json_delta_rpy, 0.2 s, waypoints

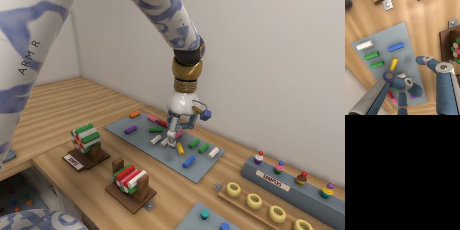R 529 -50 915, -2 -1 -100, -52 86 0, 58, tips 0 29 102, 36 20 147, -36 20 146. Base. Camera 81 -240 1252, 79 39 -48, 47 -88 7

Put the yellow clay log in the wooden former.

{"arm": {"position": {"x": 41.8, "y": -0.3, "z": -20.3}, "rotation": {"roll": 0.0, "pitch": -0.5, "yaw": 7.5}, "thumb": {"thumb_x": 0.0, "thumb_y": -0.1, "thumb_z": 0.1}, "index": {"index_x": 0.0, "index_y": 0.1, "index_z": -0.1}, "middle": {"middle_x": -0.1, "middle_y": 0.0, "middle_z": -0.1}}, "base": {"forward": -0.1, "left": -0.2, "turn_left": 0.0}}
